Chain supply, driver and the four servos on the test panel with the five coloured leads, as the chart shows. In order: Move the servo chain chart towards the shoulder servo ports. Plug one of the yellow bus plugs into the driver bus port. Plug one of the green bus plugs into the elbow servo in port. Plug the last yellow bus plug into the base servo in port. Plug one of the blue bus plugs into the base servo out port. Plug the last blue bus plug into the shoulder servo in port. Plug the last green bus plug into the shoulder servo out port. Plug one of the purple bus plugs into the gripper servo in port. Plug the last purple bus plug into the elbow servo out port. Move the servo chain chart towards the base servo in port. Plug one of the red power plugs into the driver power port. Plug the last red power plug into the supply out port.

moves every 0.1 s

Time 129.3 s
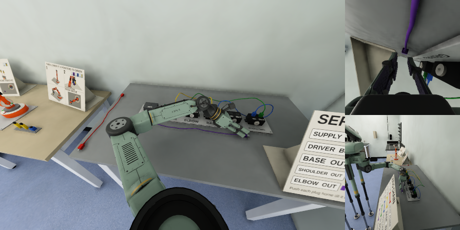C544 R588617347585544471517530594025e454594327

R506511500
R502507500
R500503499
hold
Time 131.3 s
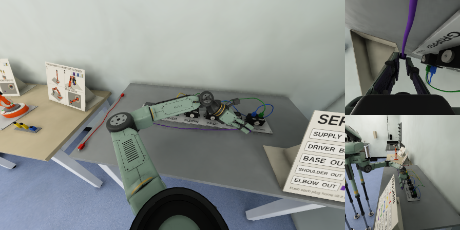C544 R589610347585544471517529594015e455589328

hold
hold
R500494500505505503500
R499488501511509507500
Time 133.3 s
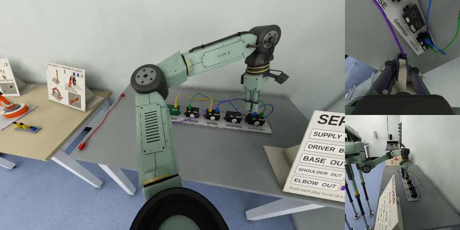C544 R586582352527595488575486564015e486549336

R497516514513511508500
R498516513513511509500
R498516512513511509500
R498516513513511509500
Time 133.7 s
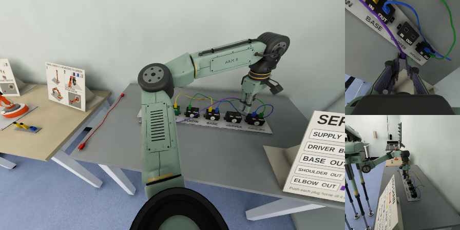C544 R585589358514599504587486548015e490548336

R498516513513511508500
R498516513513511508500e507508504
R498516512513511508500e506509504
R498515512513511508500e506504502
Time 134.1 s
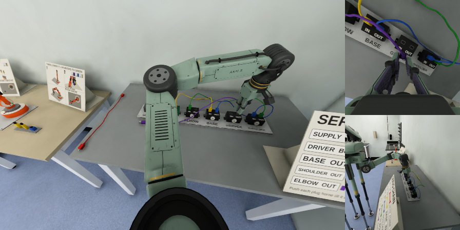C544 R584596364504598521595490530015e493549337

R498515513513511509500e505498500
R498515513513510509500
R499512510512510508500
R499508507511510507500e503502501
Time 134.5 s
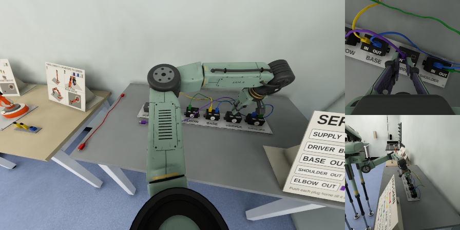C544 R584602369496592539599498513015e496549337

R499504504508507505500e501504501
hold
hold
hold
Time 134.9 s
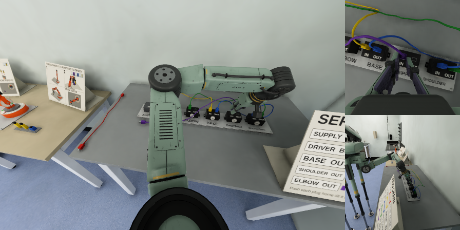C544 R583603370495589546600502507015e496549337

R501504500499499499500
R501507500
R500507502
R500504503
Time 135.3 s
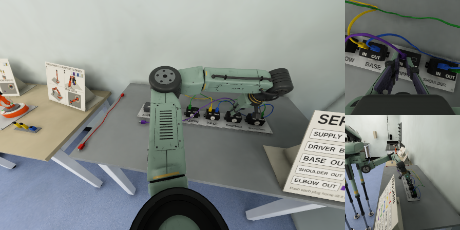C544 R584605371495589545600501508015e496551338

R500503502
R500503501
R500503500
R500503500
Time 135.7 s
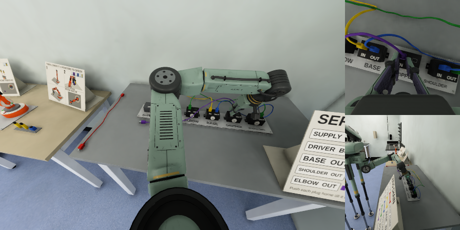C544 R584606371495589545600501508015e496551338

R500504500499502500500
R499505500499504500500
R499505500499505500500
R499504500499505500500
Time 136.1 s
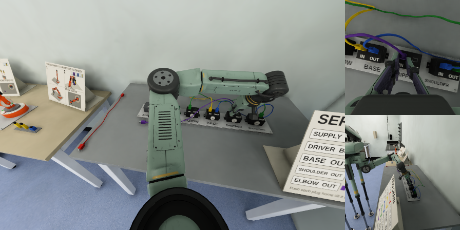C544 R583607371498589545600501503015e494552338

hold
hold
R499503501499507500500
R498505501499513500500e486503499
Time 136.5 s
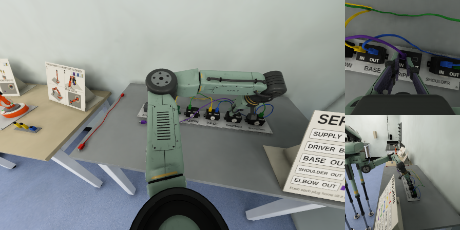C544 R583607371501589545600501497015e492553338

R498508501499510500500
R499510502
R500513502
R500514502
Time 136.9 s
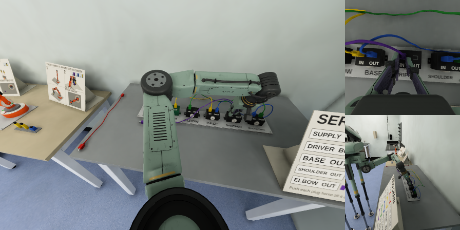C544 R583608371505589545599501488015e490554338

hold
R500509502
R500504501
R499500501500500500500
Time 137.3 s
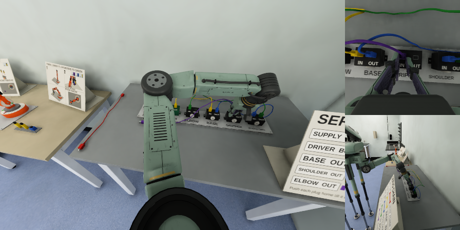C544 R583609371505589545599501488015e490554338

R499499500
hold
hold
R500498500500500500510
hold
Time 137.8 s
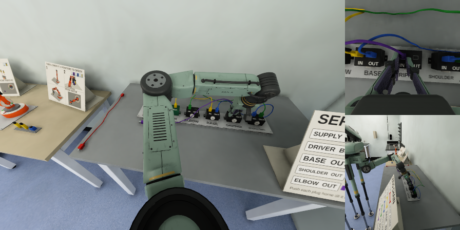C544 R583608371505589545599500488018e489554338

R500499500
hold
R500490495
R499470487e499482494
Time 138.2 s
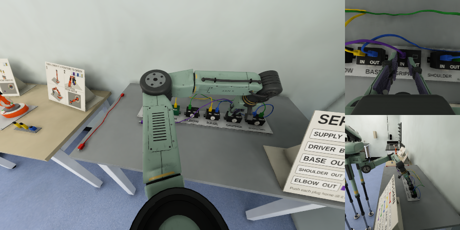C544 R583605369505589545599500488025e489553338

R488462485501501500500e488481491
R470470490502502500500e470501494
R458486500503503500500e458514494
R454501509503503499500e451514489
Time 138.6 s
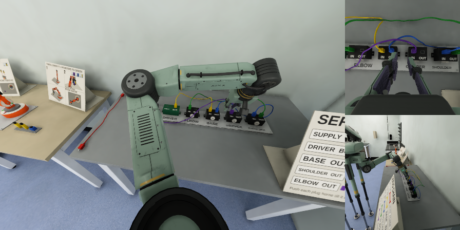C544 R569595367507587548599500484025e478552334

R463506510502503499500
R482504505
hold
R501501500
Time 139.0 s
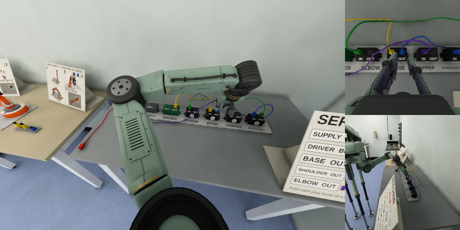C544 R562596369509587549598500482025e467555332

hold
R500509505
R502526514501499501500
R503532516
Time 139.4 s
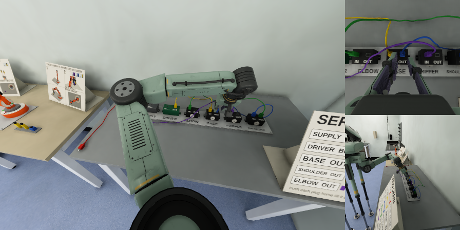C544 R563604373508587549599501483025e468558333

R502524512e503508503
R501512506500500500500e501503501
R500504503
hold
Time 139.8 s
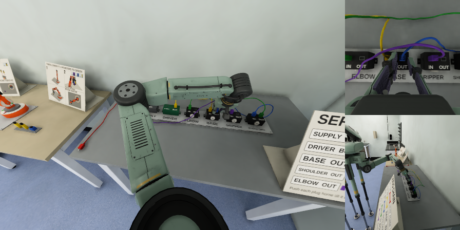C544 R563608375508587549599501483025e469560334

R500500500
R500500499500500500482
hold
R500500500
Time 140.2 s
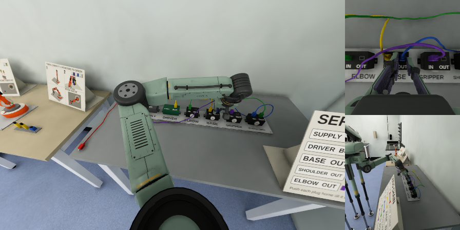C544 R563608375508587549599501483016e469560334

hold
hold
hold
hold
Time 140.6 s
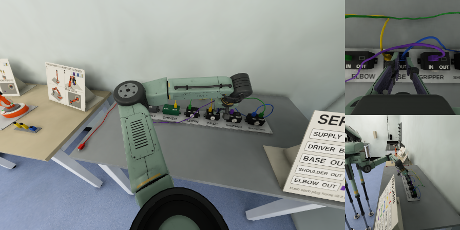C544 R563608375507587549599501483015e469560334

hold
R500501500
R500502501
R500504501
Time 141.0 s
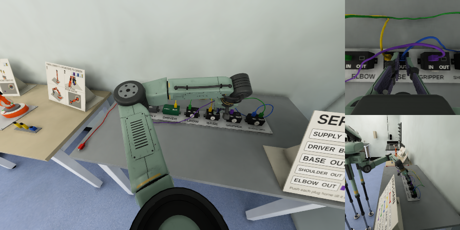C544 R563608375508587549599501483015e469560334

R500506501499500500500
R500508501
R500509502
R500507501
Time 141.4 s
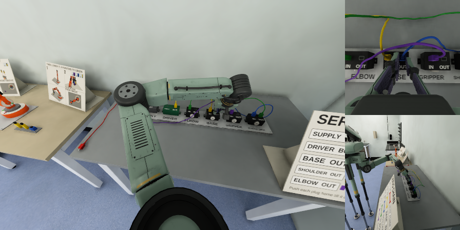C544 R563609376508586550599501483015e469561334

R500502501499500500500
R500500500
hold
R500499500500500500500
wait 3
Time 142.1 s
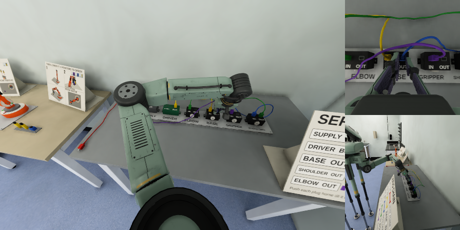C544 R563608375508587549599501483015e469561334

hold
hold
R500498500
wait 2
R500498500501500500510
hold
R500499500
